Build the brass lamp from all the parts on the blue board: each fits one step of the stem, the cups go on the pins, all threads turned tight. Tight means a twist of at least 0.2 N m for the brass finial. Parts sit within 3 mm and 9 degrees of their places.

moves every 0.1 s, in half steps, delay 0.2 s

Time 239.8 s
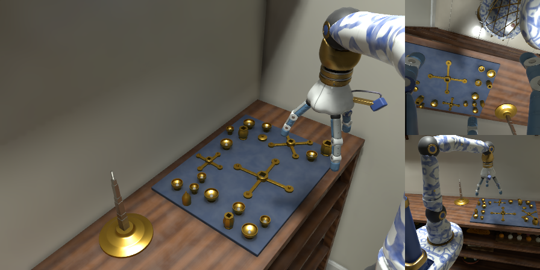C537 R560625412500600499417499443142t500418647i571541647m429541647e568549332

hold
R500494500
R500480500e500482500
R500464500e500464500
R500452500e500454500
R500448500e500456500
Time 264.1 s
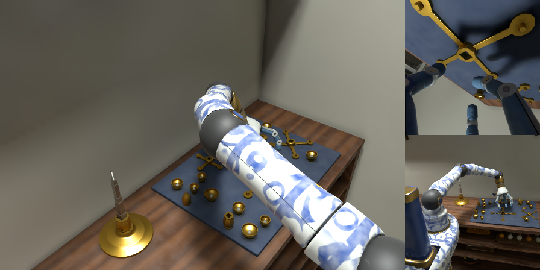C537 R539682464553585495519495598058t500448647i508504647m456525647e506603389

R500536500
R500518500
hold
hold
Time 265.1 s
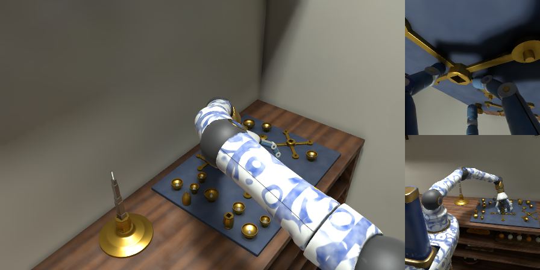C537 R539692463553585495519494598057t500450647i508504647m456525647e506609390

Rt500514500i499499500
Rt500514499i499496499
Ri498492498
Ri498487496
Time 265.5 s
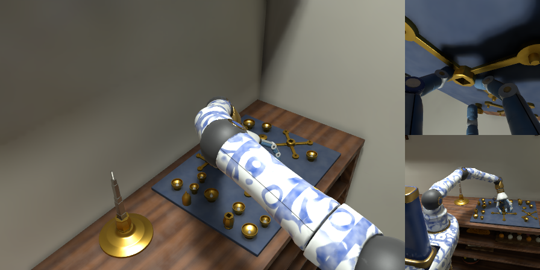C537 R539692463553585495519494598050t500462649i507508647m456525647e506609390

Ri496486495
Ri494485493
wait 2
R501480498
R498456499
R484434491499496502500
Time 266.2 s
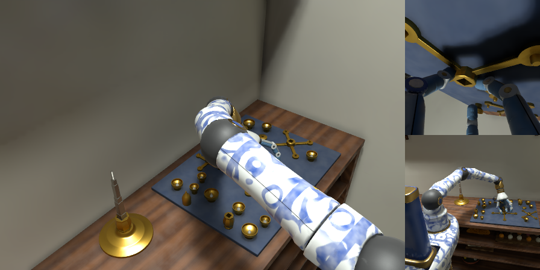C537 R539692463553585495519494598049t500464649i507508647m456525647e506609390

R468422480498492503500e477448467
R450422470497484505500
R436428462497476508500
R429436458497472508500
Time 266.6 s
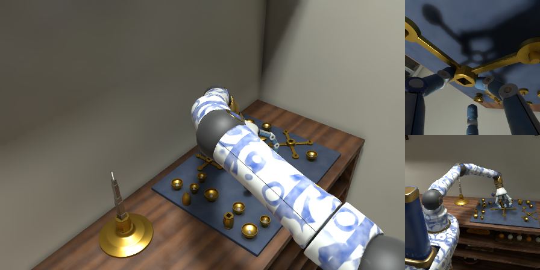C537 R537682462552585496517494598049t500463650i507507647m456525647e504600386

R427440454496470509500
R424444454494466508500
R424442454497464508500
R423444453497462508500
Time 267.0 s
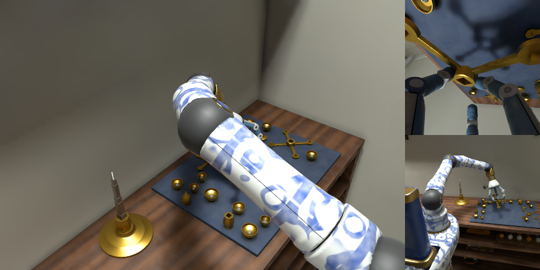C537 R521666453546589505496496600049t500463650i507507647m456525647e498586373

R424444452498460506500e497446432
R424444454498460506500e501450432
R424442454499458504500
R426442456502458504500
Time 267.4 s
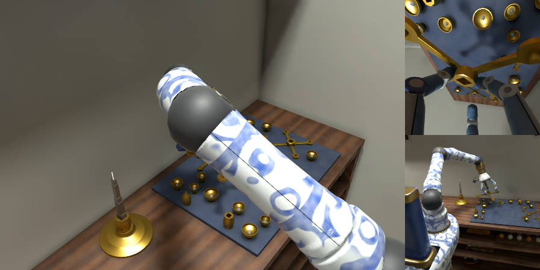C537 R505655444538591516468497595049t500463650i507507647m456525647e496572358

R426446453503458502500
R423448453504458501500
R421450452503458500500
R418458453504460498500
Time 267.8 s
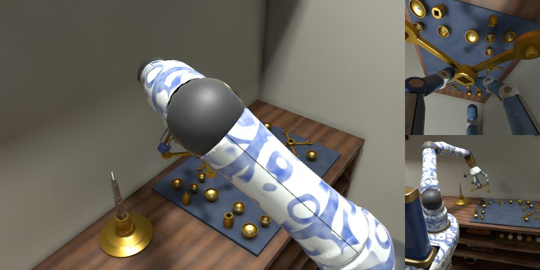C537 R489643434528592528441494580049t500463650i507507647m456525647e499562344

R417466451507460497500
R414472452508462496500e497496456
R412478451508464496500e490504459
R411488450508466496500
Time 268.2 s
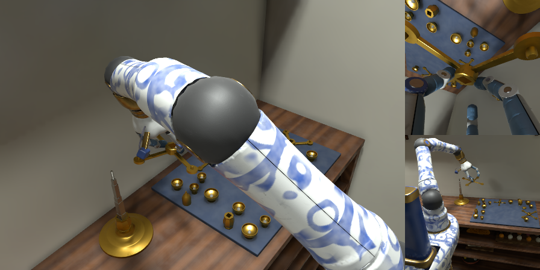C537 R471635425519590539419492558049t500463650i507507647m456525647e501557334

R412496451508468496500
R419498455508474496500
R427498461508480496500
R445498471505486496500
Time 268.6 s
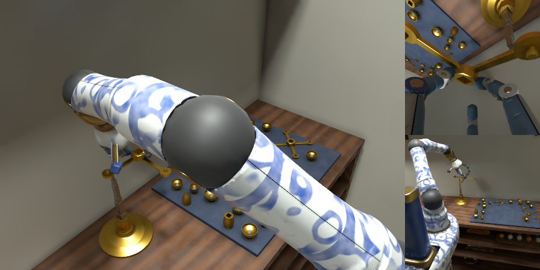C537 R454632416512587547408492538049t500463650i507507647m456525647e499559326

R461498480503490500500
R481498489500494500500
hold
hold
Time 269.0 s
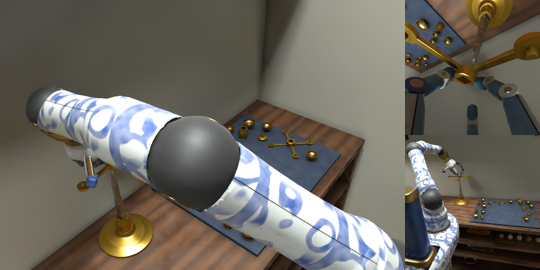C537 R440632408507585552403493525049t500463650i507507647m456525647e495562323

hold
R500498500
hold
R500502500501504498500
R500506500502512497500
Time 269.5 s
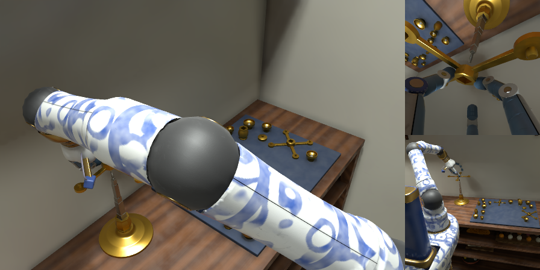C537 R439632408507585552403493524049t500463650i507507647m456525647e495562323

R499522502502516497500
R499544502502512497500
R500564500501508498500
R501576498
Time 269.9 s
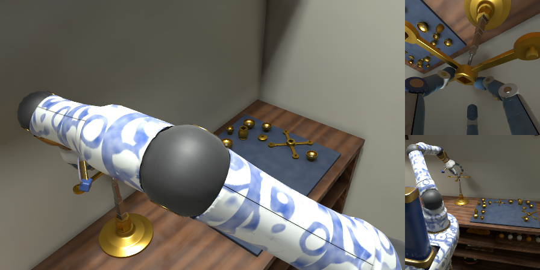C537 R439634408512584553405494530049t500463650i507507647m456525647e492566324

R500574500
R500566500e480532493
R500554500e485528494
R501544498
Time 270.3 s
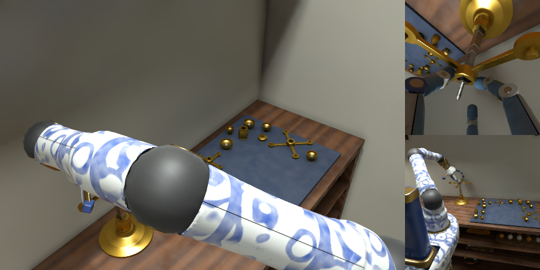C537 R439650408515584553406495534049t500463650i507507647m456525647e488573324

R503528500
R503512500
hold
hold
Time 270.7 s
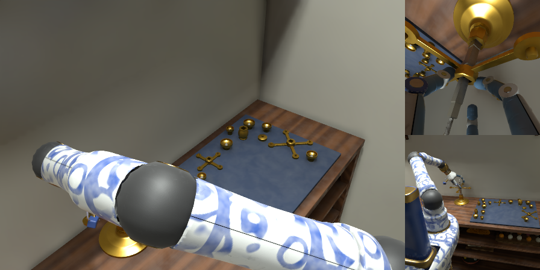C537 R439660408515584553406495534049t500463650i507507647m456525647e485578323

hold
R500496500
hold
R500502500
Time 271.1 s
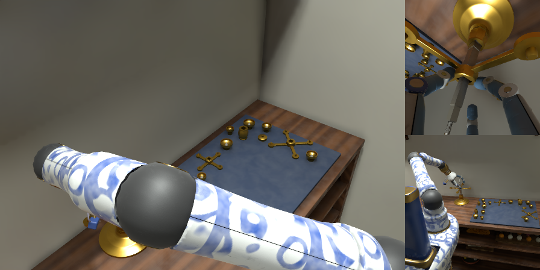C537 R439660408514584553406495534049t500463650i507507647m456525647e485578323

R500506500
R500508500
R500508500
R501510498
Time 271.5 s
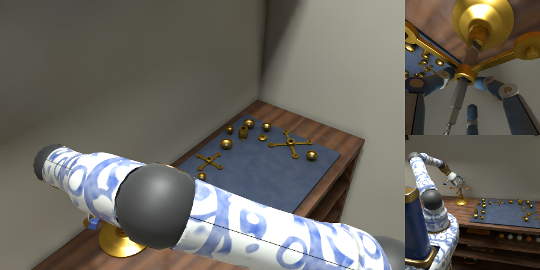C537 R439661409514584553406495534049t500463650i507507647m456525647e485578323

R501510498
R500510500501500498500
R500508500
R500508500
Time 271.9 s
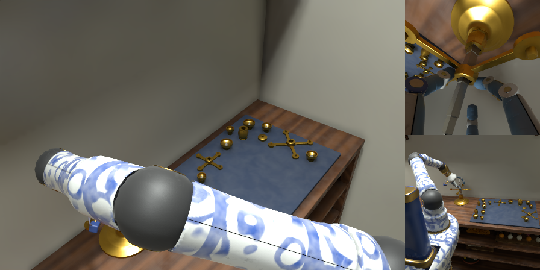C537 R439663408514584553406495534049t500463650i507507647m456525647e484579323

R501508498
R501508498
R501508498
R500508500
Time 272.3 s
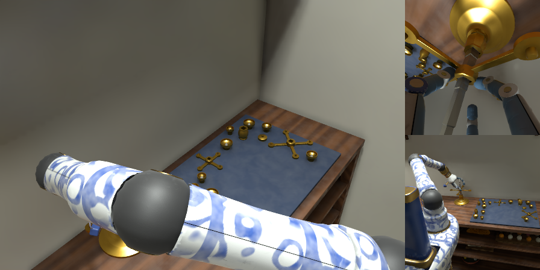C537 R439665409515583553406495534049t500463650i507507647m456525647e483581323

R502510501
R500510500
R501508498
R500508500
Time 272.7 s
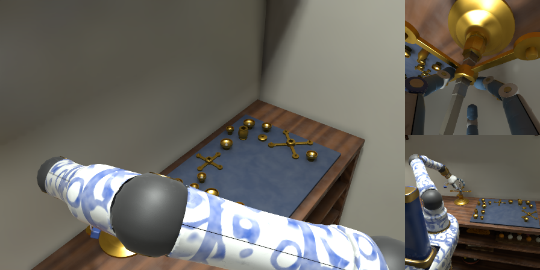C537 R439668409515583553406495534049t500463650i507507647m456525647e483582324

R500508500
R500508500
R501508498
R501508498
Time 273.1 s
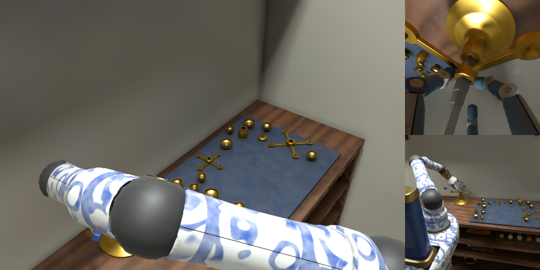C537 R439670409515583553406495534049t500463650i507507647m456525647e482583324

R500508500
R500508500
R500510500
R500508500
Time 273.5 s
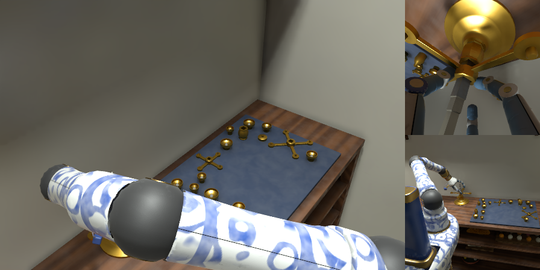C537 R439672409515583553406495534049t500463650i507507647m456525647e482585324

R500508500
R500506500
R500506500
R501502498500498500500
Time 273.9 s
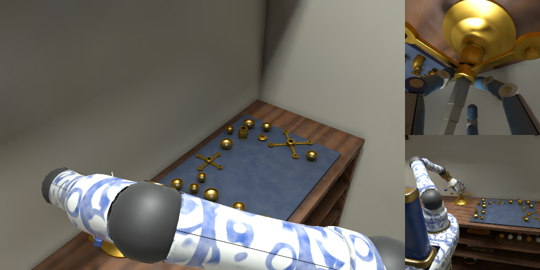C537 R439675409515583553406495534049t500463650i507507647m456525647e481586324

hold
hold
hold
hold
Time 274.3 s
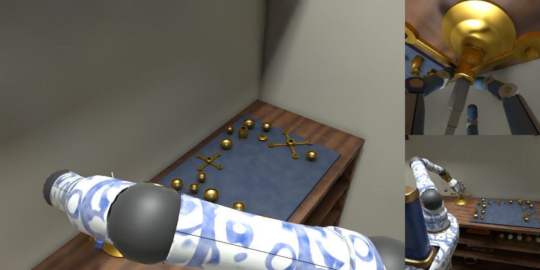C537 R439676409514583553406495533049t500463650i507507647m456525647e481586324

R500498500t500484500i505503500
Rt500482500
Rt500480500i505503500
R500502500t500485498i505503500
R500502500t500496498i506503500
Rt500503498i504501500
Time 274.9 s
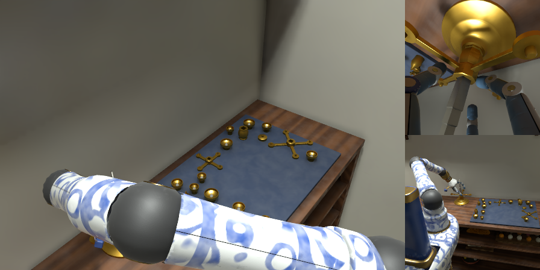C537 R439675409515583553406495533063t500446650i511509647m456525647e481586324

Rt500507498
Rt500505499i501499500
Rt500503499
hold
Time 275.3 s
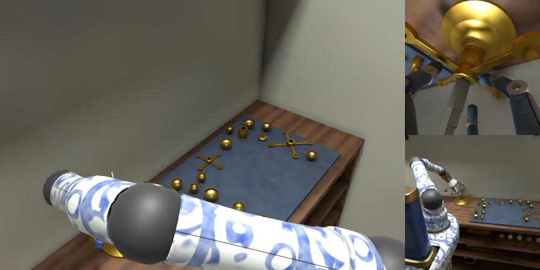C537 R439676409515583553406495533068t500444647i516511647m456525647e481586324

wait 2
R498480486t500503500i514508500m502499500
R494460467499500502500t500509500i515508500m507496500
R497450434496502502500t500512500m510494500
R505454409493504503500t500512500m510494500
